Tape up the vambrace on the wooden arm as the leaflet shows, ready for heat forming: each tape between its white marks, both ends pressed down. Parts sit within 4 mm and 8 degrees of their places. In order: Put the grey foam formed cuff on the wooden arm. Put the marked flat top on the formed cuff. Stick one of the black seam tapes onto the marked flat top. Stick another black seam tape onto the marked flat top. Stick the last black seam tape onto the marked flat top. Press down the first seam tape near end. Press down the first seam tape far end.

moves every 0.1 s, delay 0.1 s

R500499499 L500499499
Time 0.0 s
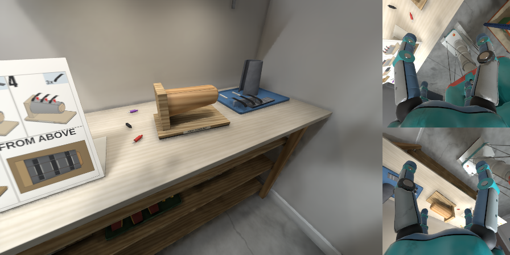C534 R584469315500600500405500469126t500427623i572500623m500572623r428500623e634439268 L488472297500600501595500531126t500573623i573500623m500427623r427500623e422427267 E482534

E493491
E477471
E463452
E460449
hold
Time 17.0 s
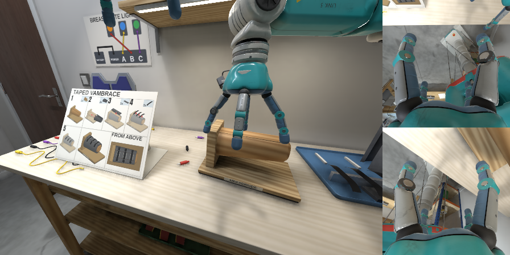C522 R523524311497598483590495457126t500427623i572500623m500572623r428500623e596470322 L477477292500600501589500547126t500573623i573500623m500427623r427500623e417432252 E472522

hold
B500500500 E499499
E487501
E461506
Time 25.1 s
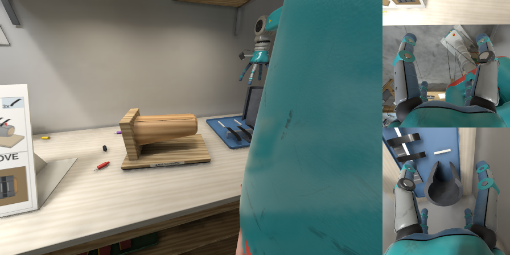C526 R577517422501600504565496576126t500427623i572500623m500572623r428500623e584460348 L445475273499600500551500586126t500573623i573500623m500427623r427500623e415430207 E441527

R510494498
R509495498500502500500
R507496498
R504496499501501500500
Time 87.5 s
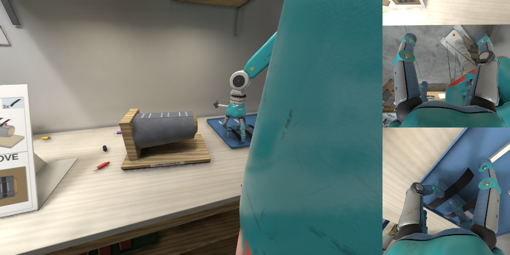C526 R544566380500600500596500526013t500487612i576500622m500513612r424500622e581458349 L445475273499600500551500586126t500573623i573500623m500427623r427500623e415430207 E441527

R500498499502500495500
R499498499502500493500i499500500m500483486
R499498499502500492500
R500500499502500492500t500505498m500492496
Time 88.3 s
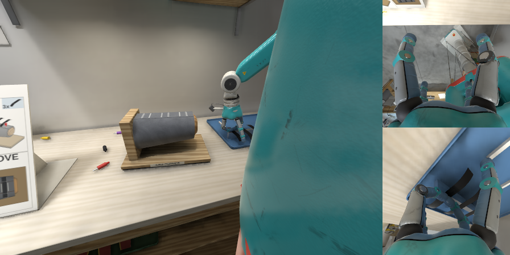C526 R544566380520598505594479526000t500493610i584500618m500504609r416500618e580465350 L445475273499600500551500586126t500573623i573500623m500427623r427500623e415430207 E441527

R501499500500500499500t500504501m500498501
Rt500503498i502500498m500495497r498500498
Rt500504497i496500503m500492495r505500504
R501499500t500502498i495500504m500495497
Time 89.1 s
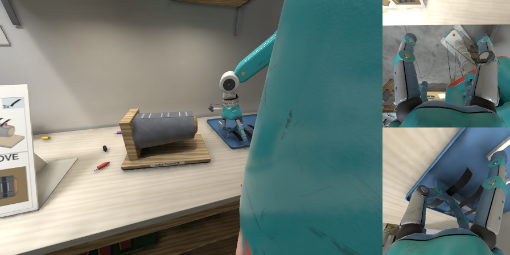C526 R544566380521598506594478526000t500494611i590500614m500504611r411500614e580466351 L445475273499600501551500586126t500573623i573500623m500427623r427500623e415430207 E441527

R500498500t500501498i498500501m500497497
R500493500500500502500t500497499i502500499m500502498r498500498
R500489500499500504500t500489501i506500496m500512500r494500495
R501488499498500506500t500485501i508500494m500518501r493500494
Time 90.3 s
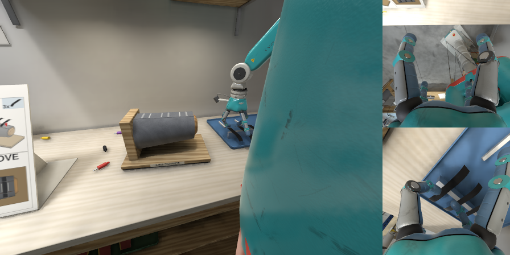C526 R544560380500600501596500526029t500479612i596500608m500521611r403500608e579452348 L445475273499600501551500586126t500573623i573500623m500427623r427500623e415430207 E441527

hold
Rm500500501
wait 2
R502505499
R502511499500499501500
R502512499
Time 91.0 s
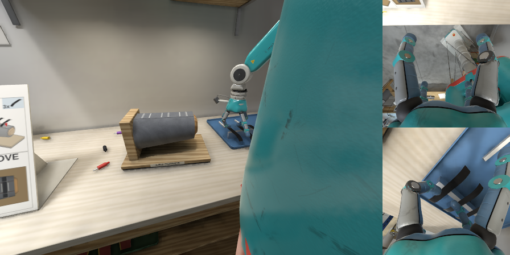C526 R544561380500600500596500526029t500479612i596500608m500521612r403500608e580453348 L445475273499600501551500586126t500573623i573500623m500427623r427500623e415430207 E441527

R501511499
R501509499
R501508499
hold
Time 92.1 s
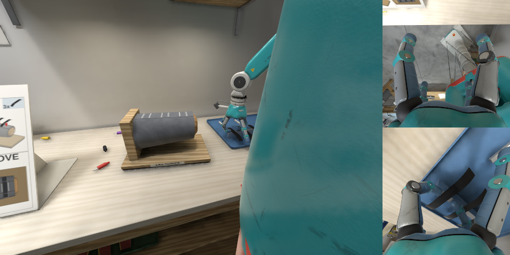C526 R544567380500600501596500527024t500482611i596500608m500519611r403500608e581459349 L445475273499600501551500586126t500573623i573500623m500427623r427500623e415430207 E441527

Rm500496501
Rt500503501m500496501
Rt500503501m500496501
Rt500504500m500495500
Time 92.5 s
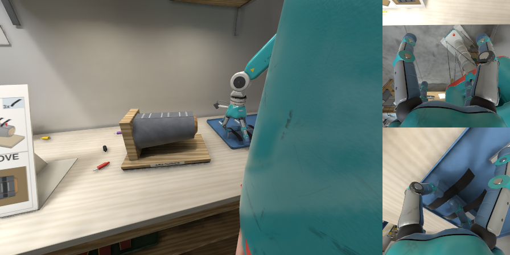C526 R544567380500600501596500527017t500485611i596500608m500515611r403500608e581459349 L445475273499600501551500586126t500573623i573500623m500427623r427500623e415430207 E441527

Rt500504500m500495500
Rt500501499m500497499
Rt500505496i499500502m500491494r502500502
Rt500509493i497500503m500486489r505500504
Rt500510492i495500504m500484488r505500505
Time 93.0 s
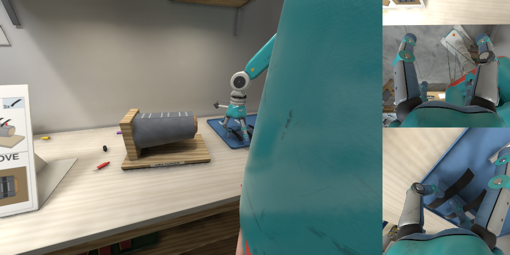C526 R544566380500600501596500527014t500487611i596500608m500513611r404500608e581459349 L445475273499600501551500586126t500573623i573500623m500427623r427500623e415430207 E441527

Rt500511492i495500504r505500504
Ri495500504r505500504
Ri495500504r507500505
R501501499499500499500i494500504
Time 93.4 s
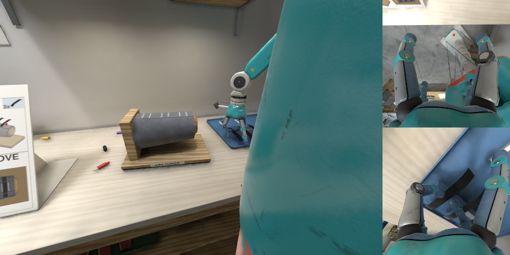C526 R544566380500600501596500527014t500487611i591500613m500514611r411500614e581459349 L445475273499600501551500586126t500573623i573500623m500427623r427500623e415430207 E441527

R501500499496500499500
R500499500493500498500i494500504
R500498500492500498500i494500503r498500499
R500497500492500498500
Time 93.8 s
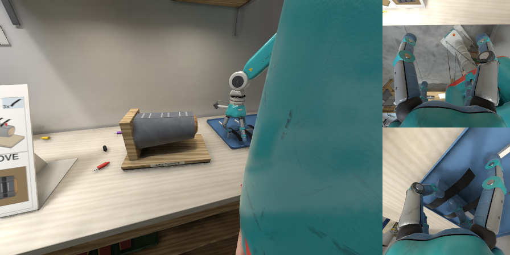C526 R544566380501600495596500527014t500487611i585500617m500514611r418500619e581461349 L445475273499600501551500586126t500573623i573500623m500427623r427500623e415430207 E441527

R500496501492500498500i494500503
R500496501492499498500i495500503
R500496500495499498500
R500496499498500499500
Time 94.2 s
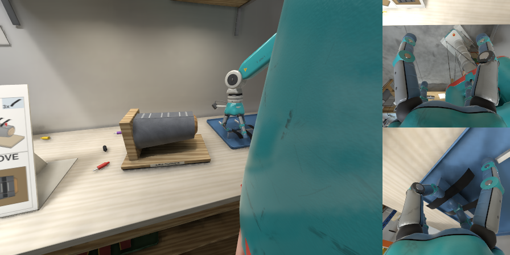C526 R544565380505599484596500527014t500487611i578500620m500513611r416500618e581465350 L445475273499600501551500586126t500573623i573500623m500427623r427500623e415430207 E441527

hold
R501498500
hold
hold
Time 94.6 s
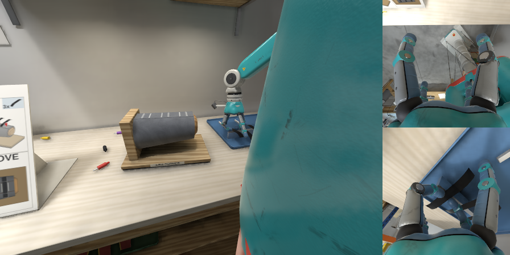C526 R544565380505598482596500527014t500487611i576500622m500513611r415500618e580465350 L445475273499600501551500586126t500573623i573500623m500427623r427500623e415430207 E441527

hold
R500488499t500509493m500485490
R497476498t500509494m500487491
R485466494501501501500t500508494
R472462490502502501500m500488492
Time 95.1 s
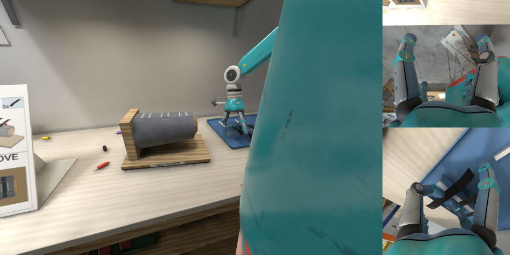C526 R544560380505598482596500527014t500487611i576500622m500513611r415500618e580461350 L445475273499600500551500586126t500573623i573500623m500427623r427500623e415430207 E441527

R463460488503502500500m500489492
R460460487503502500500t500507495
R457462485503503501500m500489493
R455466484503503501500
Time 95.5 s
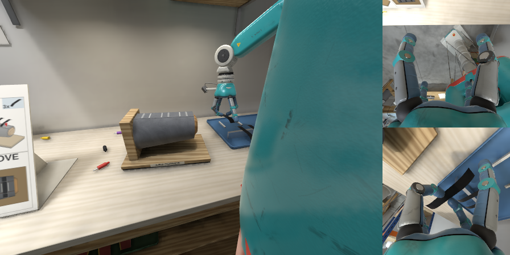C526 R529544375504599486597499524014t500487611i576500622m500513611r415500618e578452349 L445475273499600500551500586126t500573623i573500623m500427623r427500623e415430207 E441527

R452473483503503500500
R449478483503503500500
R447483483503503501500m500490493
R447486482504502501500
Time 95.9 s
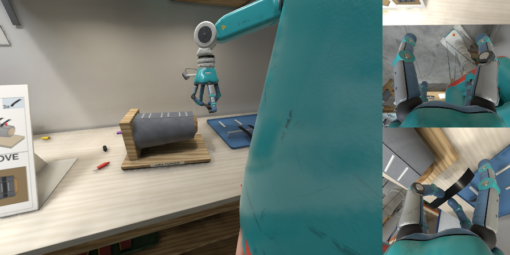C526 R508532368503599490598499520014t500487611i576500622m500513611r415500618e574461353 L445475273499600501551500586126t500573623i573500623m500427623r427500623e415430207 E441527

R446489481504502501500
R446490481503503501500
R445491481503503501500
R446492481503502501500
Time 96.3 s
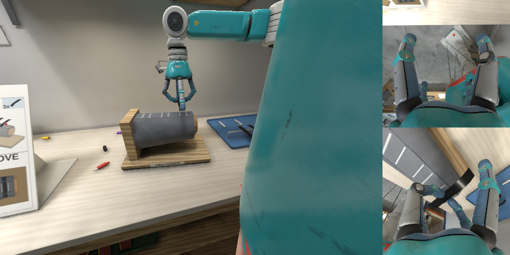C526 R485527361501600495599499516014t500487611i576500622m500513611r415500618e556477359 L445475273499600501551500586126t500573623i573500623m500427623r427500623e415430207 E441527

R448494482503502501500
R454497484503502501500
R472506489
R489513495501501501500
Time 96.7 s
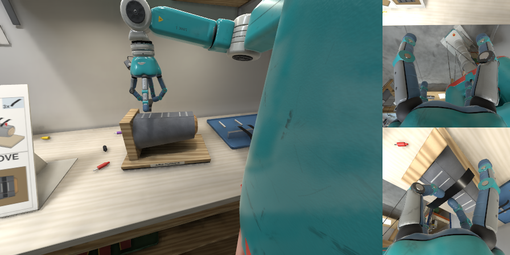C526 R463526353501600499599499513014t500487611i576500622m500513611r415500618e534484359 L445475273499600501551500586126t500573623i573500623m500427623r427500623e415430207 E441527

R499510498
R501503500
hold
hold
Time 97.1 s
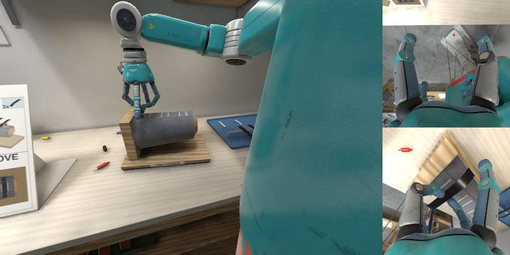C526 R460530352500600500599500512014t500487611i576500622m500513611r415500618e531486358 L445475273499600500551500586126t500573623i573500623m500427623r427500623e415430207 E441527

hold
hold
R502506500
R503512501
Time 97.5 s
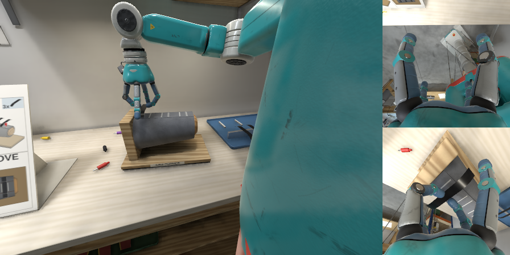C526 R460530352500600500599500512014t500487611i576500622m500513611r415500618e531486358 L445475273499600500551500586126t500573623i573500623m500427623r427500623e415430207 E441527

R504513501
R502511501
R501509500
R501507499
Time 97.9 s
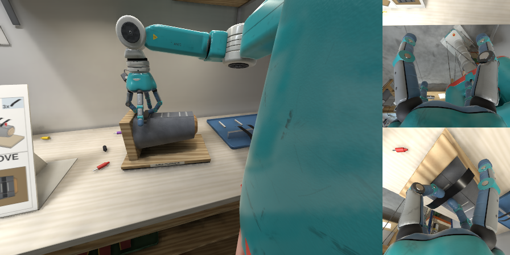C526 R461536353500600500599500512014t500487611i576500622m500513611r415500618e533489358 L445475273499600500551500586126t500573623i573500623m500427623r427500623e415430207 E441527

hold
R501500500
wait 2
Rt500503498m500495497
Rt500499500m500499500
Rt500498500m500502500
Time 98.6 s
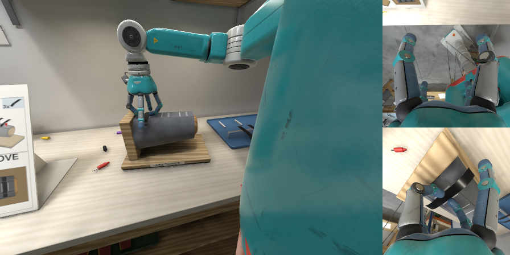C526 R461537353500600500599500512014t500487611i576500622m500513611r415500618e533489358 L445475273499600501551500586126t500573623i573500623m500427623r427500623e415430207 E441527

Rt500497500m500503500
Rt500495500m500505500
Rt500491501i506500497m500508500r497500498
Rt500490501i512500493m500508500r493500495
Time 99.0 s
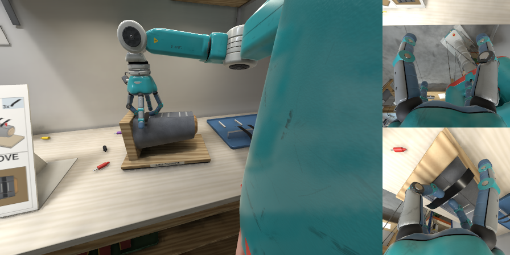C526 R461537353500600500599500512016t500486610i576500622m500515611r415500618e533489358 L445475273499600501551500586126t500573623i573500623m500427623r427500623e415430207 E441527

Rt500490502i514500491m500508500r493500494
Rt500490503i514500491r495500496
Ri510500492m500501500r497500497
Rt500492503i507500495m500498500r496500497
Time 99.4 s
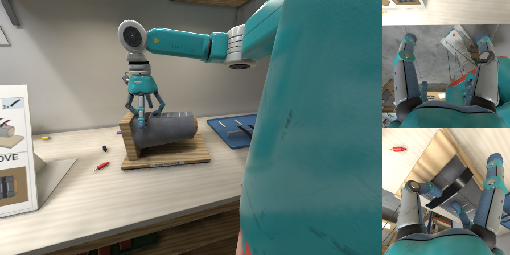C526 R461537353499600500599500512030t500481609i589500614m500523611r411500614e533489358 L445475273499600501551500586126t500573623i573500623m500427623r427500623e415430207 E441527

R499501499i504500497r497500497
Rt500495503r496500497
Rr496500496
Rt500496504r495500496
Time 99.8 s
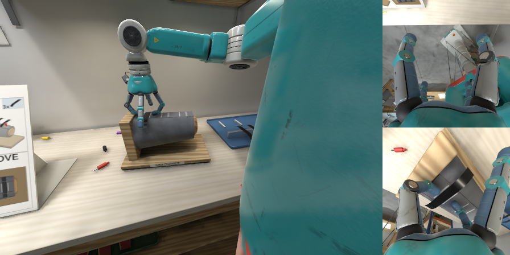C526 R461537353499600500599501512031t500477610i596500609m500522611r409500613e533489358 L445475273499600501551500586126t500573623i573500623m500427623r427500623e415430207 E441527

hold
R500496499r497500497
R502486500r498500498
R515481505t500498502
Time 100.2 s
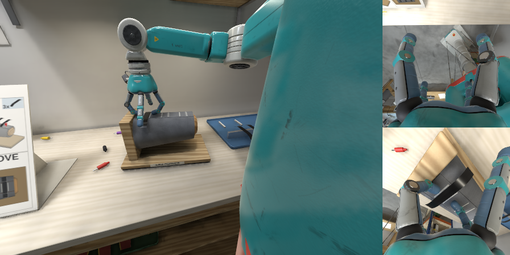C526 R461536353499600500599501512033t500475613i596500609m500522611r405500610e533489358 L445475273499600500551500586126t500573623i573500623m500427623r427500623e415430207 E441527

R536485511500499500500t500503499r497500498
R553492516500498500500t500505498
R560496518500497500500r498500498
R561498518500497499500
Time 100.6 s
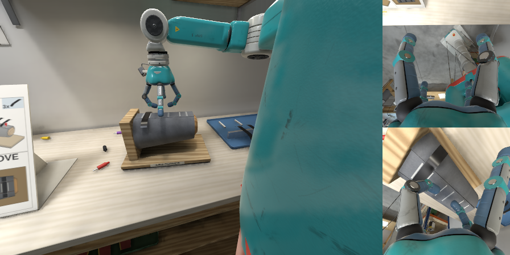C526 R477531358499600500599501514031t500477612i596500609m500522611r404500609e546483360 L445475273499600500551500586126t500573623i573500623m500427623r427500623e415430207 E441527

R561499519500497499500t500501499
R562500519500497500500
R563501519499498500500
R562504518499498500500
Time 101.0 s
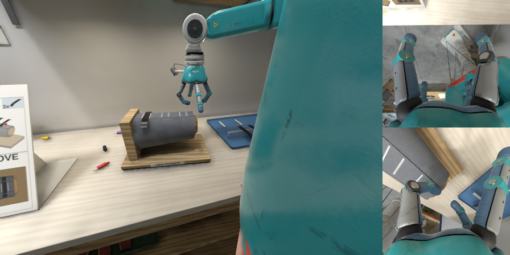C526 R503531366500600500598500518029t500479611i596500609m500522611r404500608e571465355 L445475273500600500551500586126t500573623i573500623m500427623r427500623e415430207 E441527

R559507518500497500500
R559512519500497500500
R558518519500498500500
R556525518500498500500
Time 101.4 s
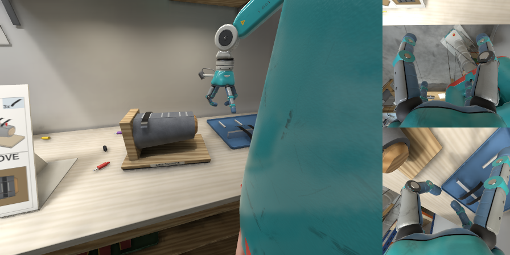C526 R529536374500600500598500522029t500479611i596500609m500522611r404500608e576438344 L445475273500600501551500586126t500573623i573500623m500427623r427500623e415430207 E441527

R554531517500497500500
R549533515500497500500
R544533513501497500500
R533530509
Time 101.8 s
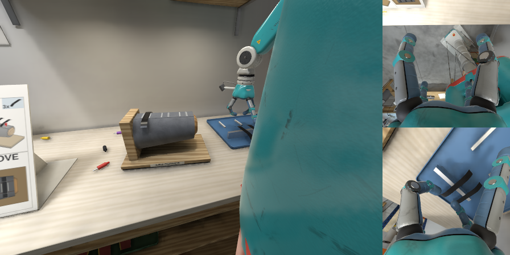C526 R551549381500600500597500526029t500479611i596500609m500522611r404500608e577439344 L445475273499600501551500586126t500573623i573500623m500427623r427500623e415430207 E441527

R517525504500499500500
R505517501
hold
R500500500
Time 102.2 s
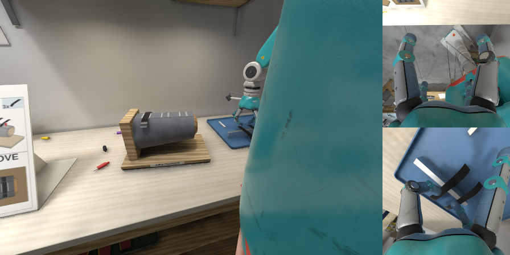C526 R557559383500600500596500527029t500479611i596500609m500522611r404500608e579447346 L445475273499600501551500586126t500573623i573500623m500427623r427500623e415430207 E441527

hold
hold
hold
R500506499
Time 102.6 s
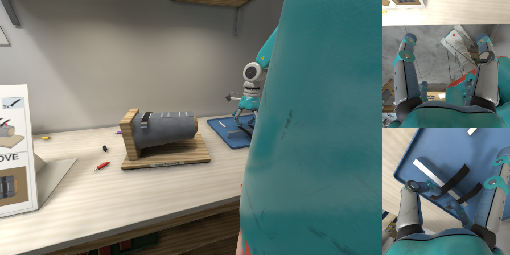C526 R557559383500600500596500527029t500479611i596500609m500522611r404500608e579447347 L445475273499600501551500586126t500573623i573500623m500427623r427500623e415430207 E441527

R500512499
R501513500
R501511501
R500510500
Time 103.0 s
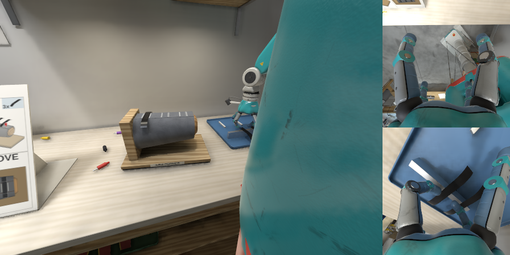C526 R557564383500600500596500527029t500479611i596500609m500522611r404500608e580451347 L445475273499600500551500586126t500573623i573500623m500427623r427500623e415430207 E441527

R500508499
R500504500
Rm500500501
hold
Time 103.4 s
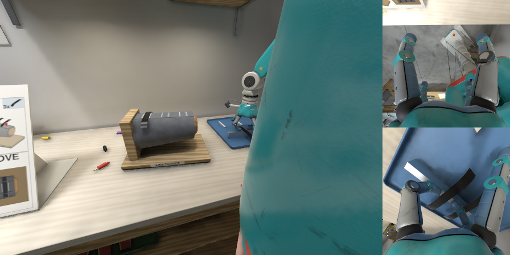C526 R557567384500600500596500527029t500479611i596500609m500521610r404500608e581454348 L445475273499600501551500586126t500573623i573500623m500427623r427500623e415430207 E441527

hold
Rt500504501m500496501
hold
hold
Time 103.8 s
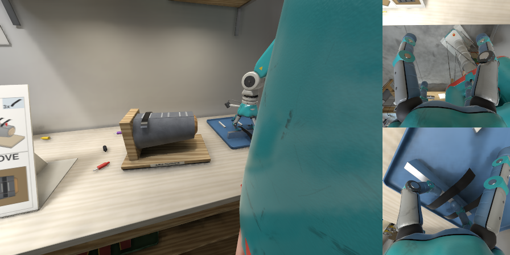C526 R557566384500600500596500527027t500481611i596500609m500520611r404500608e581454348 L445475273499600501551500586126t500573623i573500623m500427623r427500623e415430207 E441527

Rt500504500m500495500
Rm500495500
Rt500504500
R501501499t500504500m500496500
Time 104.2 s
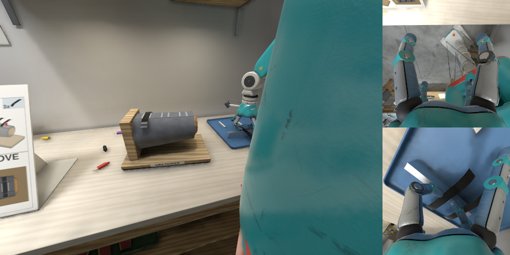C526 R557567384500600500596500527018t500485611i596500609m500516611r404500608e581454348 L445475273499600501551500586126t500573623i573500623m500427623r427500623e415430207 E441527

Rm500496500
Rt500504501m500501501
Rt500501499m500498499
Rt500505496i498500501m500492494r504500503
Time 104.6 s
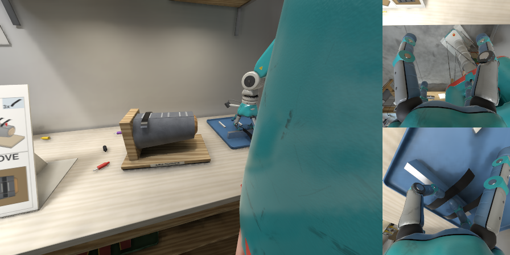C526 R557566384500600500596500527014t500488611i596500609m500515611r404500608e581454348 L445475273499600501551500586126t500573623i573500623m500427623r427500623e415430207 E441527

Rt500507494i495500504m500485490r505500504
Rt500509493i495500504m500484489r505500504
Ri495500504r505500504
Ri495500504r505500504
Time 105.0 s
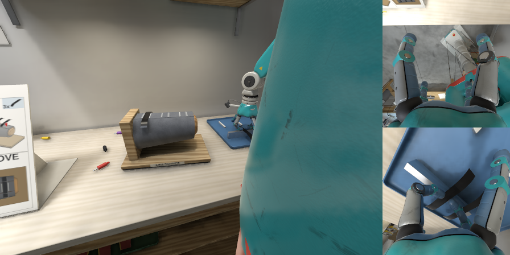C526 R557567384500600500596500527014t500488611i592500612m500515610r408500612e580454348 L445475273499600501551500586126t500573623i573500623m500427623r427500623e415430207 E441527

Ri495500504r505500504
R501500499498500499500i494500504r506500504
R501499500495500498500
R501498500492500498500i495500503r506500504
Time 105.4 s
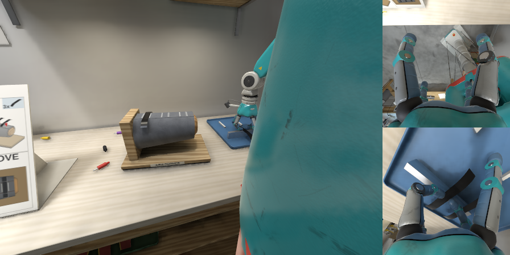C526 R557567384501600498596500527014t500487611i586500617m500515611r414500616e581455348 L445475273499600501551500586126t500573623i573500623m500427623r427500623e415430207 E441527

R501497500492500498500i495500503r506500503
R500497501492499498500
R500496501492499497500i496500502r505500502
R500494501494500498500r505500502
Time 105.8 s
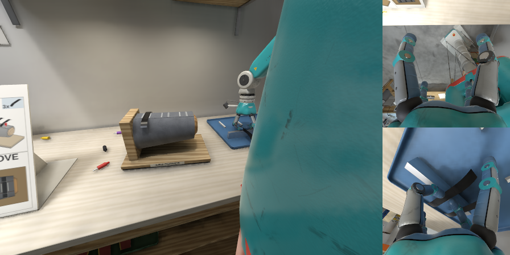C526 R557566383504599486596500528014t500487611i581500620m500514611r420500620e580459349 L445475273499600501551500586126t500573623i573500623m500427623r427500623e415430207 E441527

R500493500t500511492i498500501m500484488
R500494500499500500500i498500501
hold
hold
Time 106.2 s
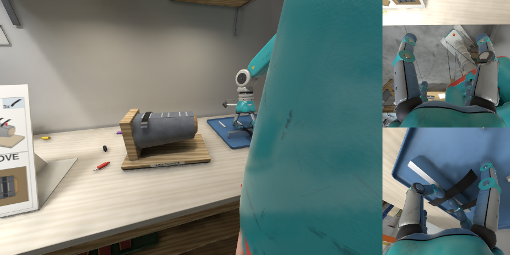C526 R557565384505598482596500528013t500487611i578500621m500514611r424500621e580460350 L445475273499600501551500586126t500573623i573500623m500427623r427500623e415430207 E441527

hold
hold
hold
R500488499t500510493i499500500m500485490
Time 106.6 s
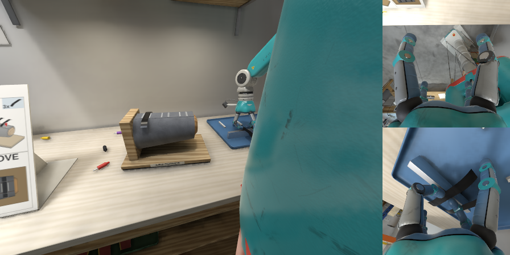C526 R557565384505598482596500528013t500487611i577500621m500514611r425500621e580460350 L445475273499600501551500586126t500573623i573500623m500427623r427500623e415430207 E441527

R497477498t500509494m500486491
R484470494502501500500i499500500m500487492
R470468488503502500500t500508494i499500500m500488492
R461467486503502501500
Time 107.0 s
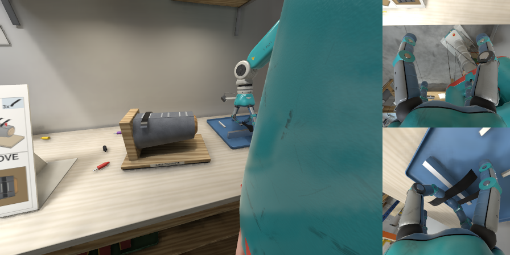C526 R552555382505598483596500527013t500488612i576500621m500514612r425500621e579453349 L445475273499600500551500586126t500573623i573500623m500427623r427500623e415430207 E441527

R458468484502503501500t500507494
R455470484503503500500
R454471483503502500500m500489492
R453474482503502501500t500507495
